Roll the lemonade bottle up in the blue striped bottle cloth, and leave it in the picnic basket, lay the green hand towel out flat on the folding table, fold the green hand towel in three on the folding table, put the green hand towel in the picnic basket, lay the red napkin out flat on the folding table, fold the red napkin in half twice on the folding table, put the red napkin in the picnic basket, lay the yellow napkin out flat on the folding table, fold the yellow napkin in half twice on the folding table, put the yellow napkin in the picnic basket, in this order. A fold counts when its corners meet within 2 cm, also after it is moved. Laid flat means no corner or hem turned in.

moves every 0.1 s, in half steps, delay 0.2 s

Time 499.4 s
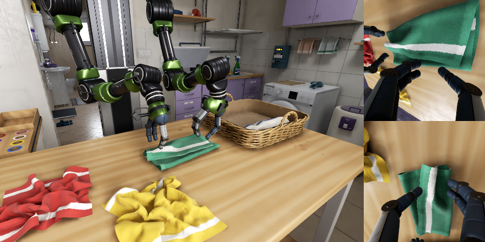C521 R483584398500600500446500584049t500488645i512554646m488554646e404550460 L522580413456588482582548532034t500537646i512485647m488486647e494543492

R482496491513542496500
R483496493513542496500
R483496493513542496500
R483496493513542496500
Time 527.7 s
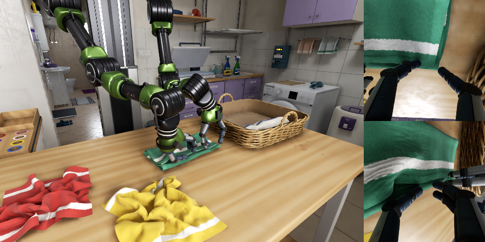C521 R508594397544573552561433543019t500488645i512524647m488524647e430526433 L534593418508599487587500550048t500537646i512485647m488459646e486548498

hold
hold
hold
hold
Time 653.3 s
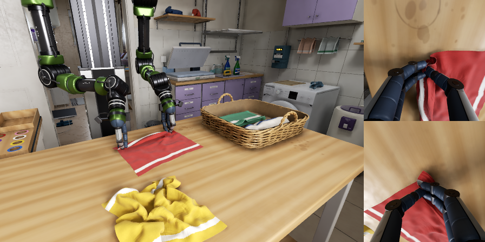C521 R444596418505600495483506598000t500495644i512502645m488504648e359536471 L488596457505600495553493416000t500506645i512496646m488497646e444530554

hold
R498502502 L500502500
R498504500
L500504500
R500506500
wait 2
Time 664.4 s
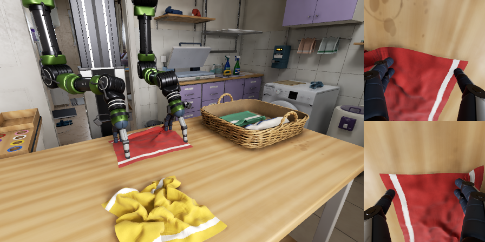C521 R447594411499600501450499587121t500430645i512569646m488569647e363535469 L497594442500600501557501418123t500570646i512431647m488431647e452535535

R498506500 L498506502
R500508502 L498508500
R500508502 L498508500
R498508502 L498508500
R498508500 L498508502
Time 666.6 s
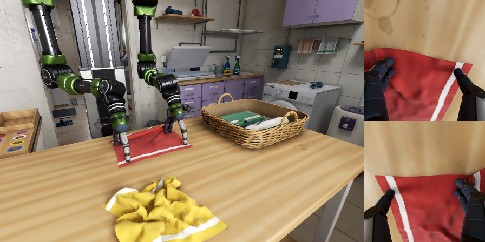C521 R447597411500600500450500587123t500429646i512569646m488570646e363535469 L497597442500600501557500418122t500570645i512431647m488431647e452535535

R498504502
L498502502
Lm500501500
hold
Ri500500501
Li500501500
Rm500499501
Rt500502501
Rm500499500
R495502507i500499500 L497502507
R490502516 L490502514
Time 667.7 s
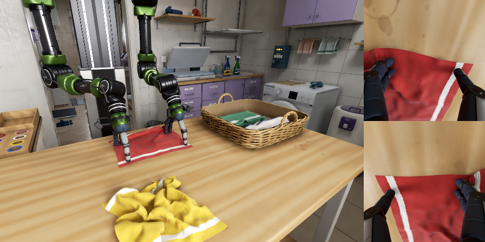C521 R447597411500600500450500587123t500430645i512570647m488570647e363535468 L497598442500600500557500418122t500570645i512431646m488431646e452535535

R484504523i500499500 L486502523
R481504530 L483502529
R479502532 L481502534
R479502532 L481502534m500500501
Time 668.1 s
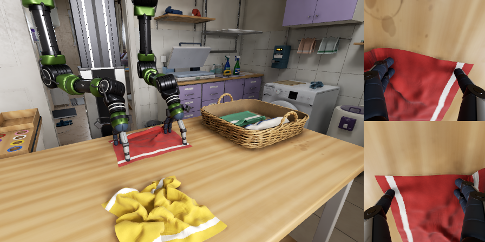C521 R446597413500600500450500587122t500430645i512569647m488568647e362535469 L496598443500600501557500418122t500571645i512431646m488431646e451535536

R479504532 L479502534
R479504532 L481502532
R479504532 L479502534
R479502532 L481502534t500498501
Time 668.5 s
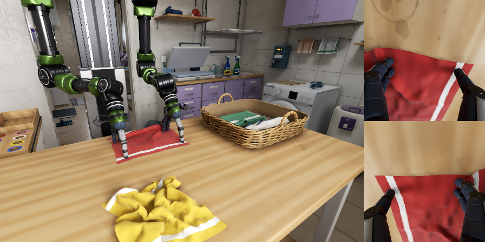C521 R443597418500600500450500587121t500430646i512569647m488568647e358535471 L493598448500600500557500418123t500571645i512431646m488431647e449534541

R479502532 L479502534
R479504532 L481502532
R479504532 L479502532
R479504532i500501500 L481502534m500500499
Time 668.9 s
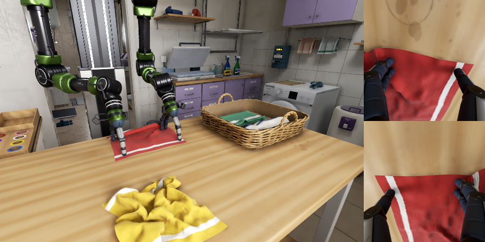C521 R440597422500600500450500587121t500430646i512569647m488568647e353535473 L490598453500600500557500418122t500571645i512431646m488431647e447533546

R481502532 L481502534
R479502532 L481502534
R479504532 L481502532
R481504532 L481502532
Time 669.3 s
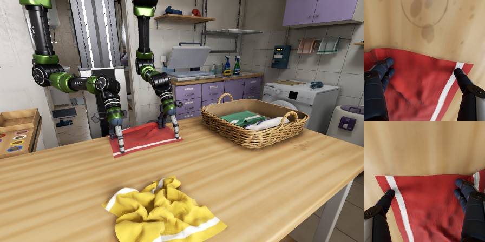C521 R437597427500600500450500587122t500430646i512569647m488568647e349535475 L487598458500600500557500418122t500570646i512431646m488431647e446531551

R479502532 L481502532t500498500i500499500
R481502532i500499500m500501500 L481502534
R482504525 L482502527
L489502520
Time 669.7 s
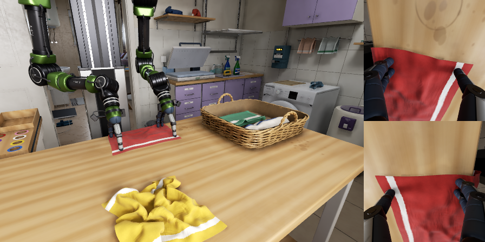C521 R434597432500600500450500587122t500430646i512570647m488569647e345534476 L485598462500600500557500418122t500570645i512431646m488431646e444530556

hold
Lt500499501m500500501
L498502502
Li500501501
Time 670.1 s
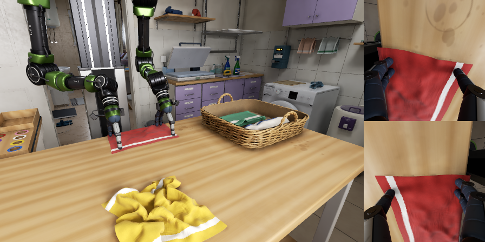C521 R432597434500600500450500587122t500430646i512569647m488570646e342534476 L483598465500600500557500418122t500569645i512430646m488431646e443528559

hold
Li500501500
hold
Lt500499500
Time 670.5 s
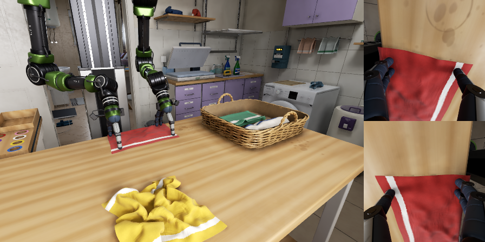C521 R432597434500600500450500587122t500430646i512569647m488570646e342534476 L483598465500600500557500418122t500570646i512431647m488431647e443528559

Rm500499500
hold
Lt500500501m500500499
Lt500500501
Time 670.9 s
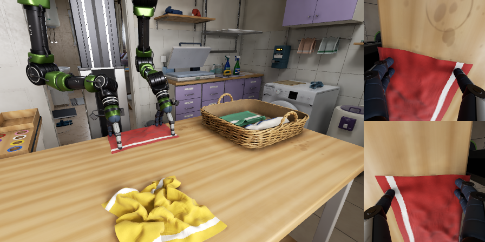C521 R432597434500600500450500587122t500430646i512569647m488569646e342534476 L483598465500600500557500418122t500570646i512431646m488431647e443528559

hold
Rt500502500 Lt500499500
hold
Ri500501500 Lt500499499
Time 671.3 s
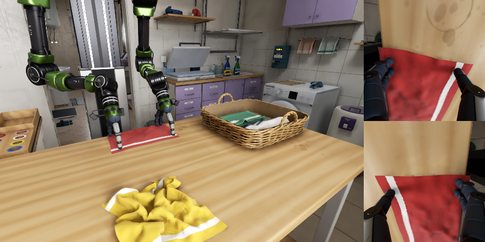C521 R432597434500600500450500586122t500430646i512569647m488569646e342534476 L483598465500600500557500418122t500570646i512431647m488431646e443528560

hold
R498502502
Rt500501501
Ri500499500 Lm500500501
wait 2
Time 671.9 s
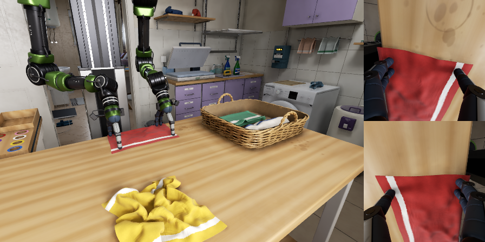C521 R432597434500600500450500587122t500430645i512570646m488569646e342534476 L483598465500600501557500418122t500570645i512431646m488431646e443528559

Lt500500501
R503504493 L503502493m500501500
R510504484 L510502486
R516504473500498500500i500499501 L516504477500498500500
R521504468 L520504472
R523504466m500500501 L521502468t500499500
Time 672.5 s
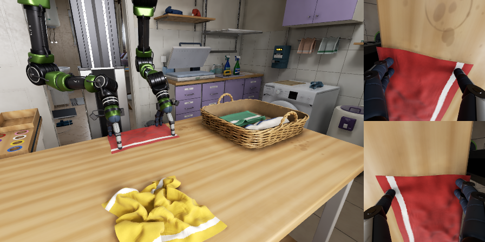C521 R433597434500600500450500587121t500431646i512570646m488569646e342534476 L483598465500600500557500418123t500570646i512431646m488430647e444528559

R522504464t500499500i500497501 L521504468
R523504466502498500500 L521504468m500502500
R521504466 L521502470502498500500m500502501
R521504466i500497501 L521502470
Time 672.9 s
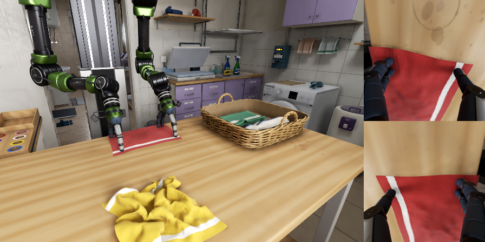C521 R436597429500600500449500586122t500431646i512571646m488570646e347534475 L486598460500600500558500418122t500570646i512431646m488430646e445530554

R521504466i500497501m500498500 L521504470
R522504464500498502500i500497501 L521504468500498500500t500501500
R522504464 L521504468
R522502464 L521502470
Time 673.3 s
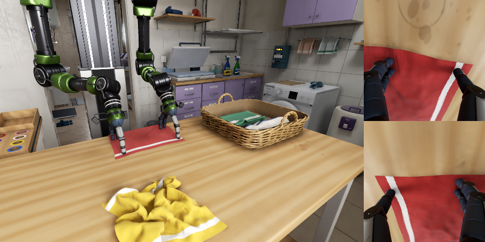C521 R439597424500600500448500586122t500430646i512570647m488570647e352535474 L489598456500600501558500419122t500569646i512431646m488430647e446532549

R521504466 L521502470500498500500m500503500
R521504466500498500500t500500499 L521504470
R521504466m500501500 L521504470
R521504466 L521502470500498500500m500502501
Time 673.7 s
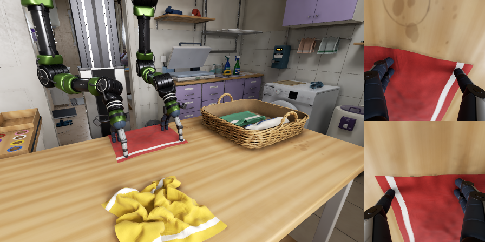C521 R443597418500600500448500585121t500430646i512569647m488568647e357535472 L493598451500600500559500419123t500571645i512431646m488430647e448533544

R521502466 L521502470
R521502466t500499500 L521502470i500501501
R521502466500498500500m500499500 L521504468500498500500
R521504466i500497501 L521504470
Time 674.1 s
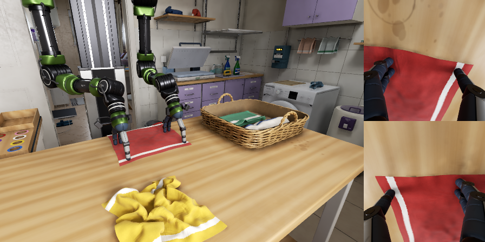C521 R446597413500600500447499585122t500430645i512570647m488570647e362535469 L496598446500600500560500420123t500571645i512431646m488431646e450534538

R521504466m500499500 L519502470502496500500
R521502466t500500501 L519502470t500499500
R521504466 L519502470i500502501
R521504466500498500500t500501501i500496501 L521504470500498500500
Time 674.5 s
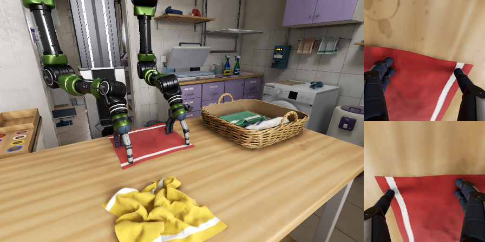C521 R449597408499600500446499584123t500429645i512569647m488569647e366535466 L499598441500600500560500420123t500571646i512430647m488431647e452535533

R521504466 L521504470i500502500
R521504466 L521502470
R521504466i500497500 L521502470500498500500
R521502466t500501500 L521502470t500501500m500501500
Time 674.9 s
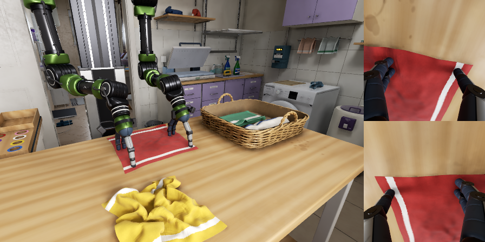C521 R453597403500600500445500584122t500429646i512568647m488569647e371535463 L502598437500600501561501421122t500570645i512430647m488432647e455535528

R519504466500498500500i500498500 L519502470
R516502473 L516502477
Ri500500501
Ri500500501
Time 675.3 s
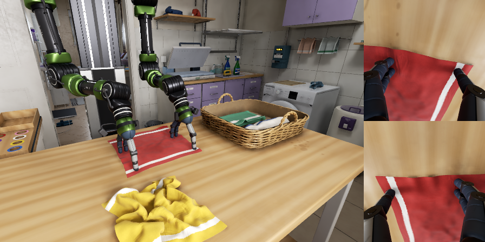C521 R456597397500600500445500583120t500430646i512567647m488569647e375534460 L505598432500600501562501421122t500570645i512432647m488432647e457535523

Lm500500501
hold
hold
R498498500 L500498502
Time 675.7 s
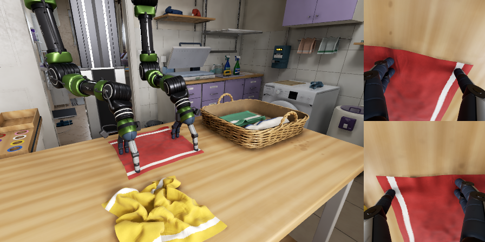C521 R458597395500600500444500583121t500430646i512569647m488569647e377533459 L507598430500600500562500421122t500571645i512432647m488431647e458535521

R498492500i500499500 L500492502t500499501i500500501
R498486500t500499500 L500486502i500499500
R498480500 L498482502m500500499
R498478500i500501500 L498478502
R498480500 L496480503t500500499
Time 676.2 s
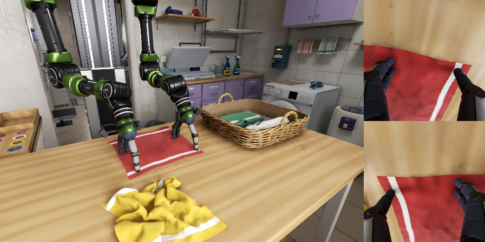C521 R458596395499600500444500583121t500430646i512568647m488569647e377533459 L507597430500600501562501421122t500570646i512431647m488431647e458535521

R498486500
L498492500
L500496500
hold
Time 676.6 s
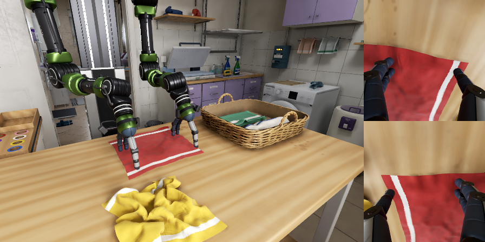C521 R457594395500600500444500583122t500429646i512569647m488569647e377533459 L507594430500600501562501421121t500570646i512431647m488431646e458535521

hold
hold
R497484507t500504500i500496500m500496500 L495484505t500495500i500504500m500505500
R493470509t500512500i500489500m500488500 L493472509t500487500i500512500m500512500
R492460513i500489500m500488500 L490462514m500512500
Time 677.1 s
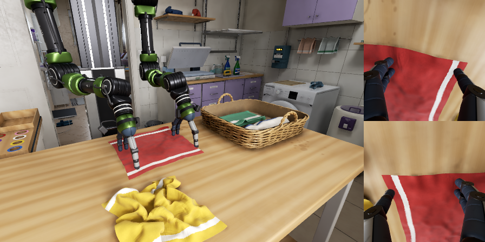C521 R457593395499600500444500583122t500429646i512569647m488569647e377533459 L507594430500600501562501421122t500570645i512431647m488431646e458535521

R490458516t500511500i500489500m500488500 L488458516t500488500i500511500m500512500
R487460518t500511500i500489500m500488500 L487458518t500488500i500511500m500512500
R487462520t500511500i500489500m500488500 L487460518t500488500i500511500m500512500
R485464521t500511500i500489500m500488500 L487462520t500488500i500511500m500512500
